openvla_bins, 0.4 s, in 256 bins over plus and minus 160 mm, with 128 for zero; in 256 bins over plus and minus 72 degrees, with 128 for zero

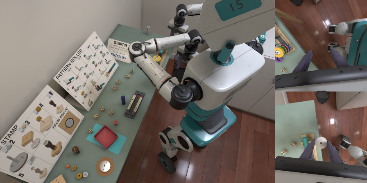R 269 -351 1344, 0 55 83, 79 51 -34, 47. L 287 -134 1153, -1 55 83, 69 60 -39, 70. Base. Camera 1859, 0 -55 -83

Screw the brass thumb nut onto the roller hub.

128 128 128 128 128 128 73 128 128 128 128 128 128 139 191 133 145
